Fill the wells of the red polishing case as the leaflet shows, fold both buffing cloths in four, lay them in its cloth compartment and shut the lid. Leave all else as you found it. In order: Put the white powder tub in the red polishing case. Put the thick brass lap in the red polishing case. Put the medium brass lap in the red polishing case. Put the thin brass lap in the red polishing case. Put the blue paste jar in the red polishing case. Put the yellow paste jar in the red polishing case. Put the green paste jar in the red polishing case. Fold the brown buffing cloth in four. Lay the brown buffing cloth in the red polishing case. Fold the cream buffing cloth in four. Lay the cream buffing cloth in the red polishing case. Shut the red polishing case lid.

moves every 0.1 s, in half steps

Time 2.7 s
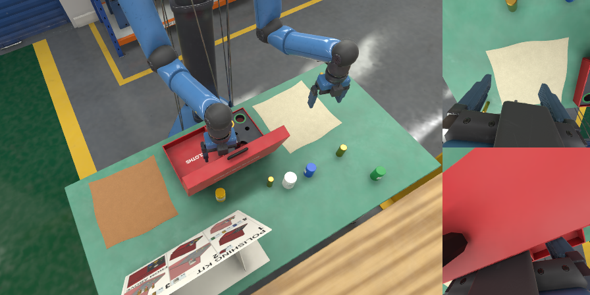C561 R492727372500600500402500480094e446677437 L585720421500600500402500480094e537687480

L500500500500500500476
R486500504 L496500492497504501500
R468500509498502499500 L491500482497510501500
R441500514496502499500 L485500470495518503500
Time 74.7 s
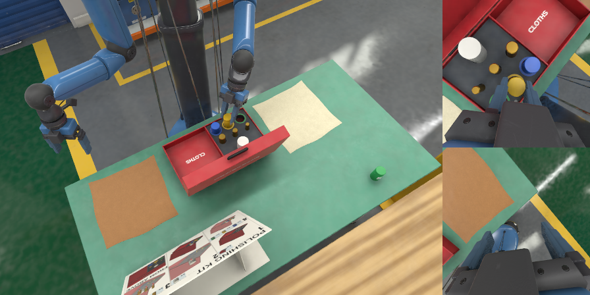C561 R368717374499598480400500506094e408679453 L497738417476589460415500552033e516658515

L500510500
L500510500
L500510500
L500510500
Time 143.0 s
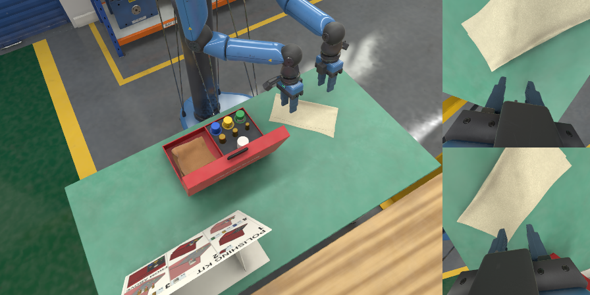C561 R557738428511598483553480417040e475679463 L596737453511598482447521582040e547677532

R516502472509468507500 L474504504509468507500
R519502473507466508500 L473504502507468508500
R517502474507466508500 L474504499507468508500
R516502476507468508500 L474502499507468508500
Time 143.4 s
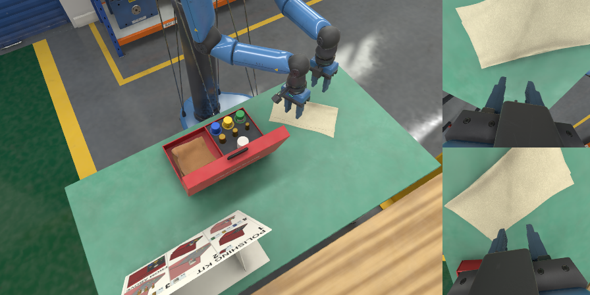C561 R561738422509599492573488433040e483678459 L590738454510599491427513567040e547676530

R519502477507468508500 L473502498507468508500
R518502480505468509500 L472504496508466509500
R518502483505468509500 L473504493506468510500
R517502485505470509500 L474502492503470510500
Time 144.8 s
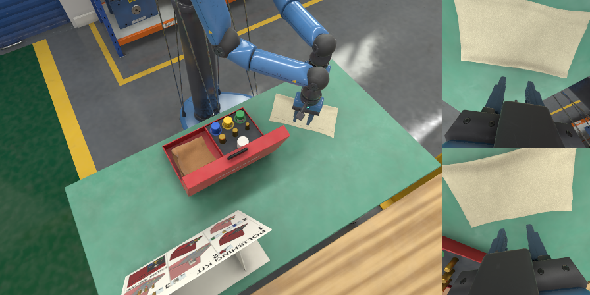C561 R568740415500600500594500467040e497674451 L580739451500600500405500533040e548675524

R507516500 L494516471
R508530498499498498500 L497532467500498500500
R506542499 L497544472
R503544501 L497542483
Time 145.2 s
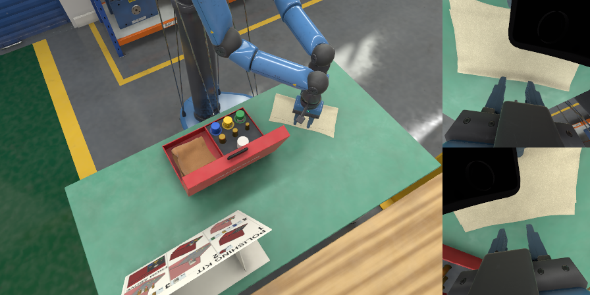C561 R569746415500600500595500468040e499674450 L579746445500600500405500532040e549672517

R500536500 L500534496
R500526500 L500526500
R500518500 L499518503
R498514501 L498514501
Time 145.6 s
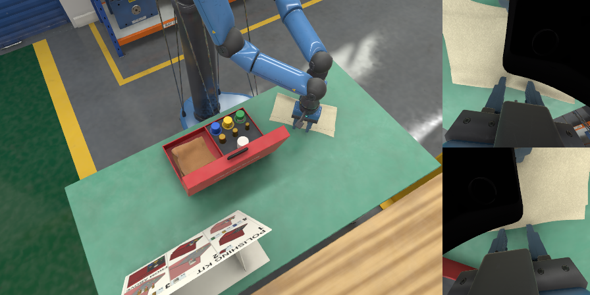C561 R570753415500600500595500468040e500673449 L579752444500600500405500532040e550671515

R500512500 L500516500
R500508500
hold
hold
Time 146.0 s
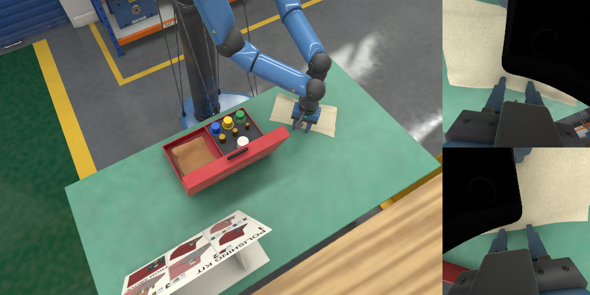C561 R569754415501600500595499468040e501673449 L579754444500600500405500532040e550671515

R500504500501500502490 L500506500498500501490
R500504500500500500490 L500506500498500501490
R500504500500500500490 L501506502501500502490
L501506502501500502490
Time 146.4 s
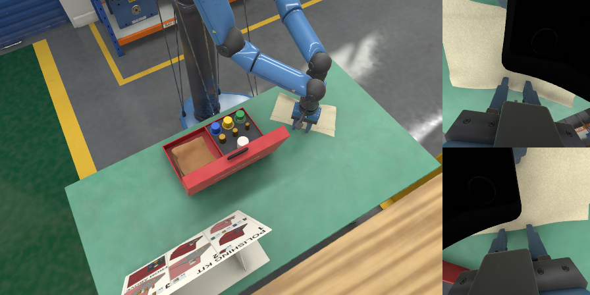C561 R570754415500600500595500468040e501673449 L579754444500600499405500532030e550671515

L499506503501500502490
R498504501500500500490 L499506503501500502490
R498504501500500500490 L499506503500500500490
R498504501500500500490
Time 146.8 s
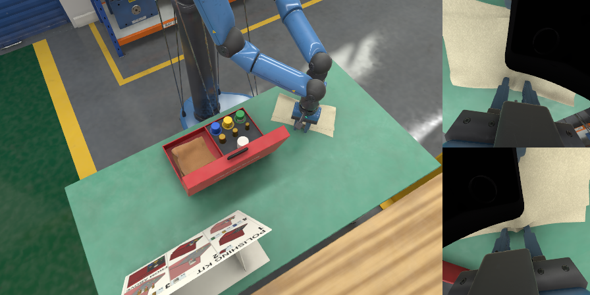C561 R570754415500600500595500468029e501673449 L579754444500600499405501532022e550671515

L498506501501500502490
R500504500498500501490 L498506501503500501490
R500504500498500501490 L499506503503500501490
R497504499500500500495
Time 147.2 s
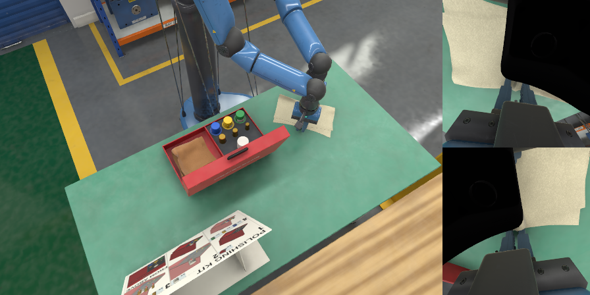C561 R570754415500600499595500468010e501673449 L579754444501600500405501532019e550671515

R497504499501500502495 L499506503501500502490
L498506501501500502494
R498504501500500500500 L498506501500500500494
L498506504500500500494
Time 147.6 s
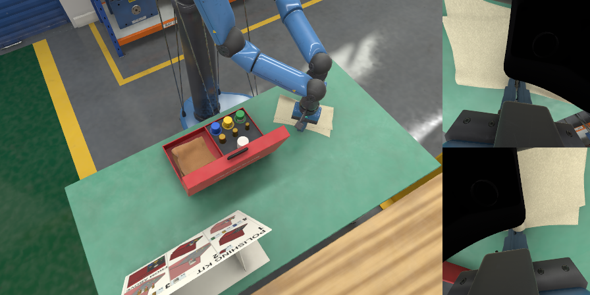C561 R570754415500600500595500468003e501673449 L579754444501600500405501532008e550671515

L498506504
hold
hold
hold
hold
L499506503501500502500
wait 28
L499504503
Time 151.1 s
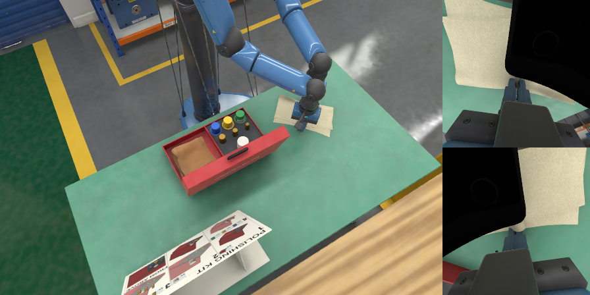C561 R570754415501600500595499468003e501673449 L579754444500600499405501532008e550671515

R497494499 L499496503
R498486501 L499488503
R500482500 L498482501
R500482500 L498484501
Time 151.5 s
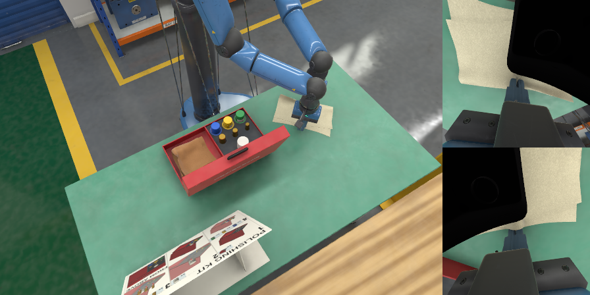C561 R570752415500600500595500468003e500673450 L579751444500600500405500532003e550671516

R500488500 L498490501
hold
hold
hold
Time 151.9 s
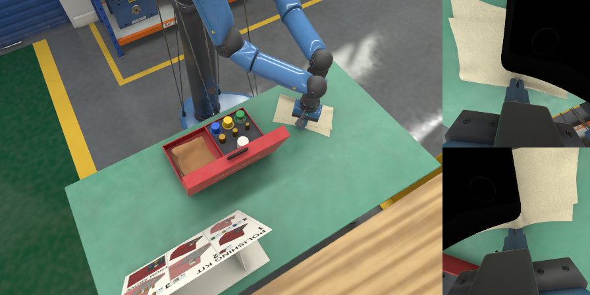C561 R570750415500600500595500468003e500673450 L579750444500600500405500532003e550672516

R500482500499500498500 L502482499499500498500
R500462500499500494500 L501462502499500494500
R497448499498500492500 L501448502498500492500
R497442499497502490500 L501440502497502490500
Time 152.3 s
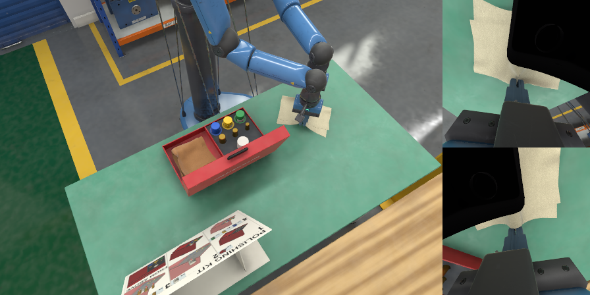C561 R570741415505600498595495468003e496675451 L580741444504600498405505532003e548673519

R498438501496504489500 L503436501496506489500
R499438503496508489500 L507436500496508486500
R499438505495514487500 L514436501495514484500
R501436509492520484500 L521436499494520482500
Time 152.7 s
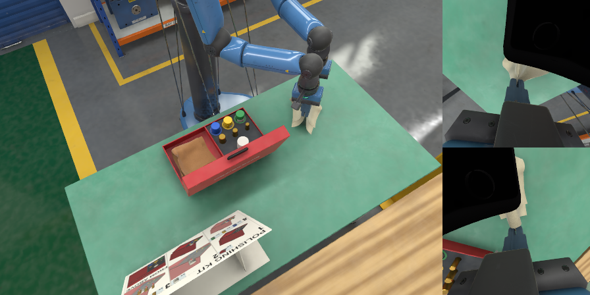C561 R569727416515599493590484461003e490677455 L582727444515599493410517540003e546675523

R500438512491524482500 L523440500491524482500
R499442514491526482500 L524442502489526481500
R499446514489528481500 L526444501489528481500
R502448515487528482500 L527448498490528483500
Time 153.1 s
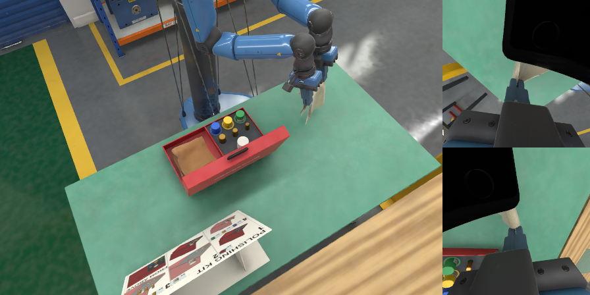C561 R569714419526595481577468445003e483678459 L587714444526595481423532555003e544676528

R501454513489526486500 L524454497489526486500
R503462512490522487500 L521462497490522487500
R502472511492516491500 L515472498492516491500
R501480506495512496500 L509480499494510494500
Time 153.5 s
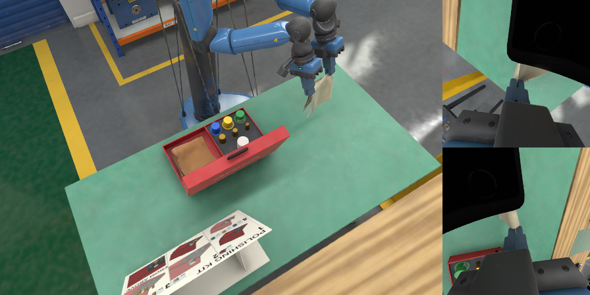C561 R570706421531591470565457437003e479679461 L591706444530591470435542563003e544677531

L504490500498506497500
R500498500 L502498499499502498500
R500500500499500498500
hold
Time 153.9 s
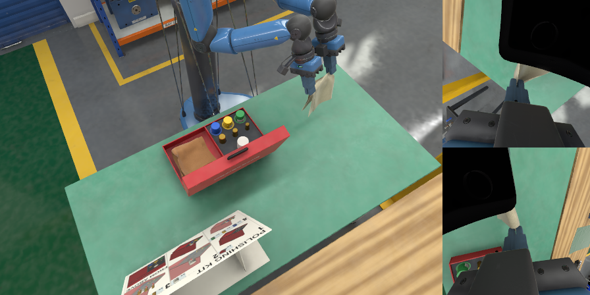C561 R570706421531590469564456436003e480679462 L592706444531590469437543564003e544677532

R498500501500500500500
hold
B499497499
B496492496
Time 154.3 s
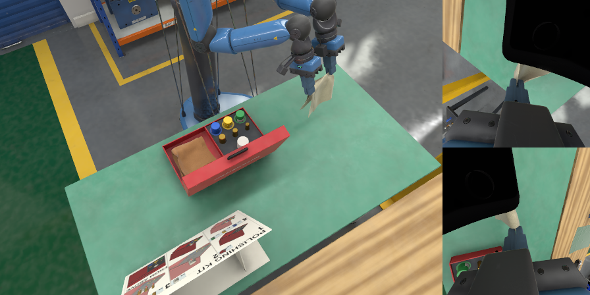C561 R569706421530590469564457436003e479679461 L591706443530590469437543564003e543677532

B493487494
B491482491
B489476488
B486471486
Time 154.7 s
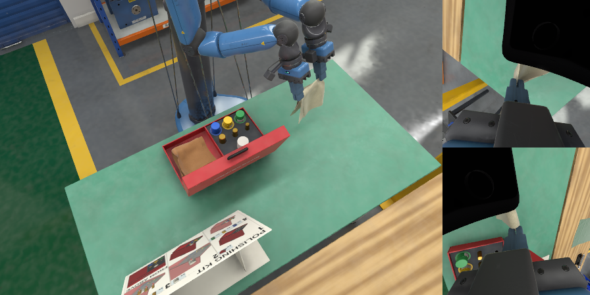C561 R557706414529590468561457434003e470679458 L580706436529590468439543566003e536677526

B483467485
B482464483
B481461481
B479459480
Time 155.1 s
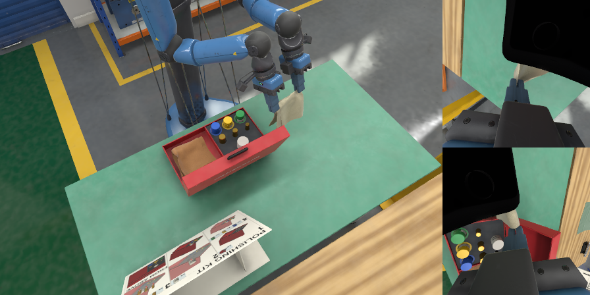C561 R534706402528590467558457431003e450679451 L558706423528590466442543569003e520677516

B478456479
B477455478
L497498500 B477455478
B477455478
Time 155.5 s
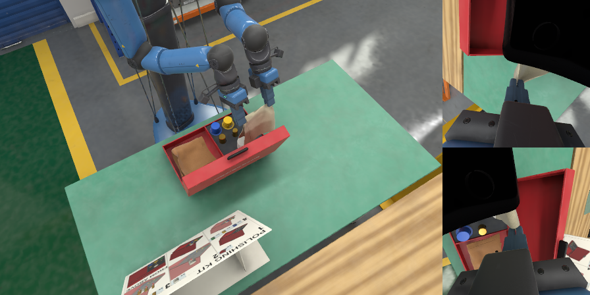C561 R505706390526590465553457427003e426679444 L531706408525590465447543573003e500677504

B478455478
B478457479
B479459480
B481462482
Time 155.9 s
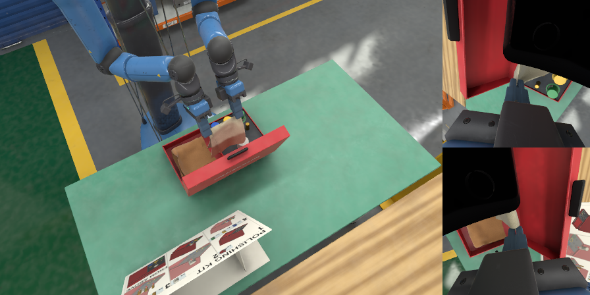C561 R478706380523590463548457424003e402679439 L504706397523590463452544576003e479677494

B483465483
B484469485
B487473487
B489478489
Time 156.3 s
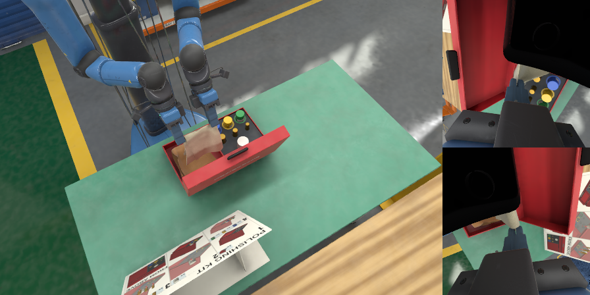C561 R458706374522590462545457422003e384679437 L485705390522590462455544578003e464677488

B492483492
B494488494
B497494497
hold
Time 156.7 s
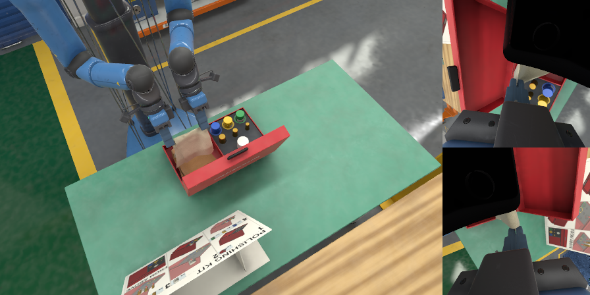C561 R452706372521590462543457421003e376679436 L479705388521590462457544579003e458677486

hold
hold
hold
hold
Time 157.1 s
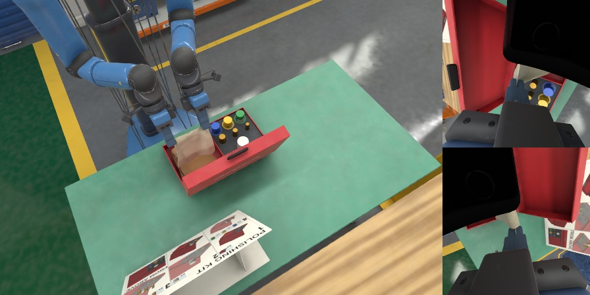C561 R453706372521590462544457421003e377679436 L480706388521590462456543579003e458677486

hold
hold
R508500486 L508502486
R519502468499500499500 L519504468499500499500
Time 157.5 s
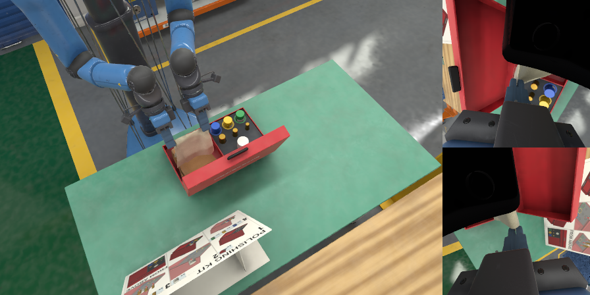C561 R453706370521590462543456421003e378679435 L481706385521590462457544579003e458677484

R529506448497500497500 L528504450497500497500
R536508435496500499500 L533506435496500499500
R537512431496500499500 L536512430496500499500
R533518435496500496500 L532520437497500497500
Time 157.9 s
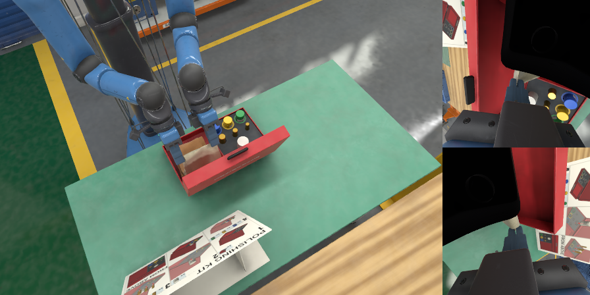C561 R461709356522589459543454422003e386677428 L488708371522589459457546578003e461674474

R521532460 L520532461497500497500
R507544487 L507544487
R491544516 L491544516
R479538537497500500500 L479538537
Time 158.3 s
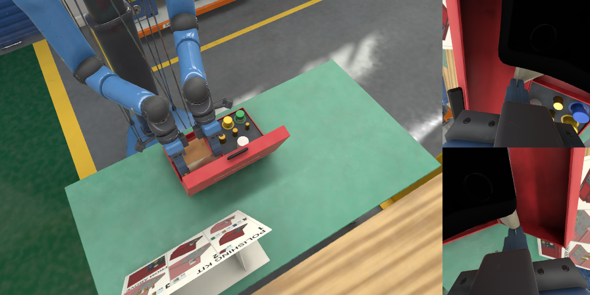C561 R462718355523588459543453423003e387677427 L489718370523588459457547577003e461673472

R473530549 L473530549
R473524552 L472524550499500499500
R472524550499500499500 L472524550
R473528549 L473528549497500500500
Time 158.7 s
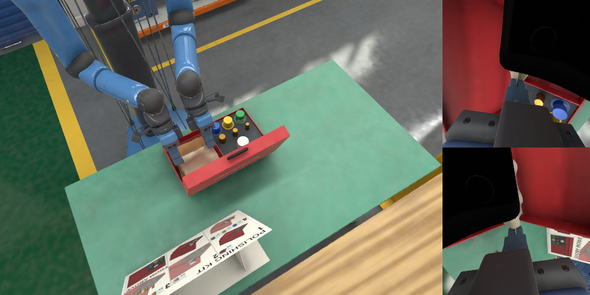C561 R456724366523587457542451424003e377679435 L482724381524588458458548577003e458677484

R476532546499500499500 L475530545496500499500
R475534545497500497500 L476534546
R476536543497500497500 L476536543497500497500
R477538542497500497500 L477538542494500497500
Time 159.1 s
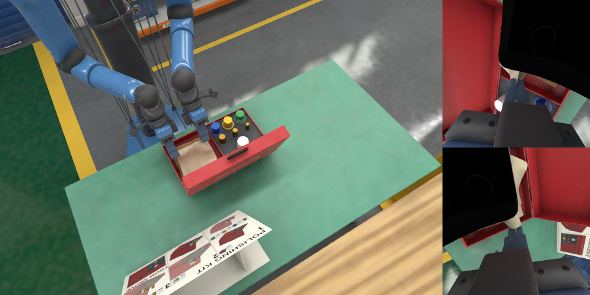C561 R450732376525586456541449424003e368679441 L477731391525586455459551575003e456679496

R480536536494498497500 L480538536
R483536533494498497500 L483536533496500499500
R484536529497500497500 L484536529494500497500
R484536526497500497500 L485536527496500496500
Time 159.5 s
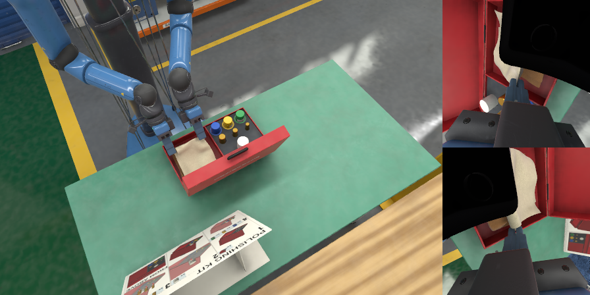C561 R446740383527584453541446427003e360679445 L473740398527584452459555573003e455679505

R487530523496500496500 L487530523497500497500
R489524517496500499519 L489524517496500499520
R496512510 L495514509
R499504504
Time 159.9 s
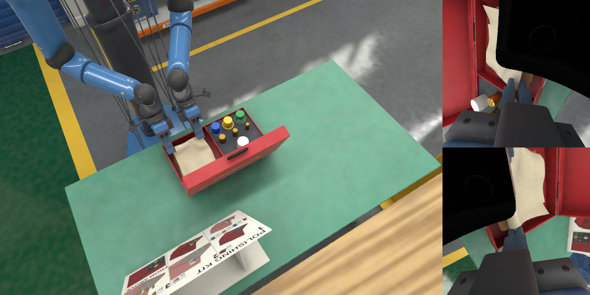C561 R445744386528583451540444428003e357678446 L471744401528582450460557572018e455679509

hold
hold
L500498500
R499496501 L499496501
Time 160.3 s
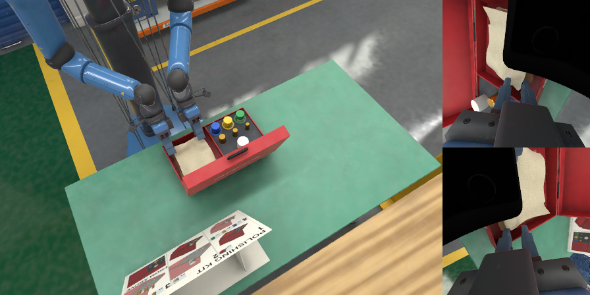C561 R445744386528583451540444428022e357678446 L471744401528582451460557572023e455679509

R496486507 L496486507
R493474513 L493474513
R489464514503500500500 L492464517504500501500
R489458512506500503500 L495458517507500504500
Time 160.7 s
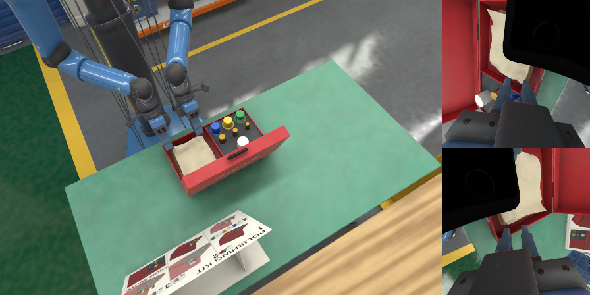C561 R443738388527583452541445427022e354678447 L470737404527584452459555573023e456679511

R486458506512502508500 L502456516511500505500
R487460502516500509500 L506462511516500509500
R493470499514500508500 L506470505514500508500
R496480499511500505500 L504480504510500507500
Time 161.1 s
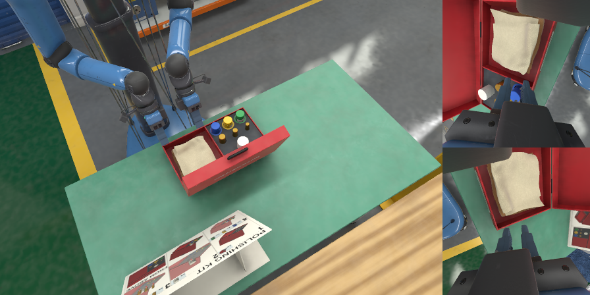C561 R440730389522589461543455422022e355678447 L471730406522589461457545578023e455679510

R496490499 L503490503506500503500
L501496501
hold
hold
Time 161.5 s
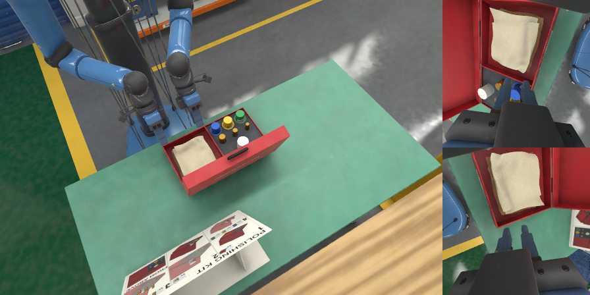C561 R440729389522590462544456421022e356678447 L471729407521590462457544579023e455679509

R489494495503500503540 L510486490499500499540
R473488491504500504540 L521468478499500499540
R456482486509500505540 L531450466496500499540
R441478483510500507540 L538436459494500497540
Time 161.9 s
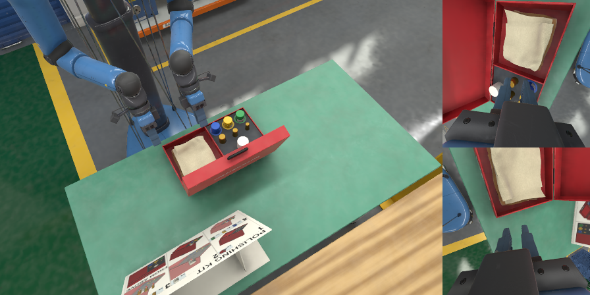C561 R433726386519592467545462419029e355678449 L477721401522589460457546578026e455679505

R437476482510500507540 L542424452494500497540
R441478483510500507540 L545422449494498497537
R457484487509502505540 L548424446493498496500
R471490492506502505532 L549430442496500496500
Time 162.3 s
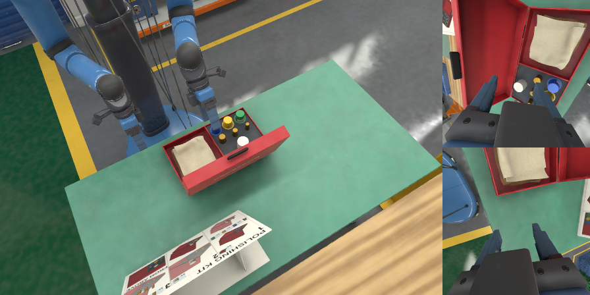C561 R421722384515595473546470417065e355677454 L487704390524586456458551575070e458678492

R487494496 L549438436504500501500
L546448431511500505500
R499500499500500500500 L544456426516500509500
L543464425520500511500
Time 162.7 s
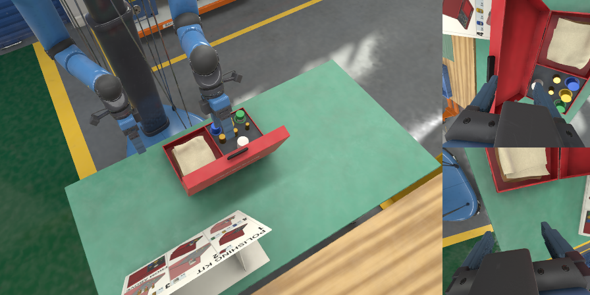C561 R420722383514596474546471416094e356677454 L497693374520591464455541580070e465672470

R500500500 L542484427520500511500
L536504435519500512500
L525518455514500508500
L515522475507500504500
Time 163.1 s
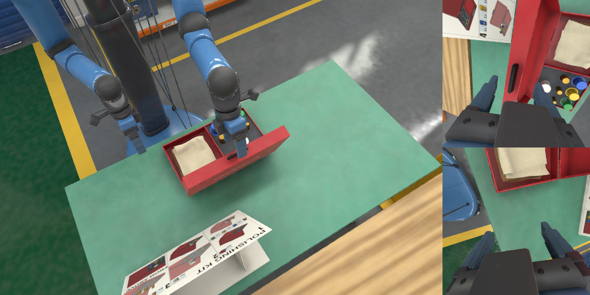C561 R420722383514596474546471416094e356677454 L504695361513596477453527584070e473658450

L505514491
L500504500500500500500
hold
hold
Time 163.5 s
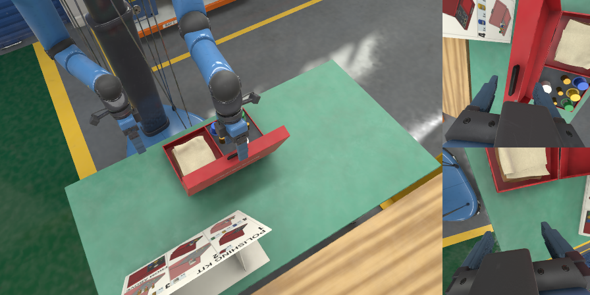C561 R420722383514596474546470416094e356677454 L504696361512597477453526584070e473657448

L500520494
L504542490
L508556486
L507560484
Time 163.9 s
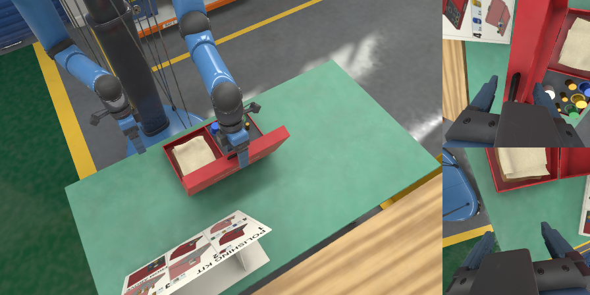C561 R420722383514596474546471416094e356677454 L506706358512597477453526584070e474657448

L499546499
L491522516
L481496532
L475476545
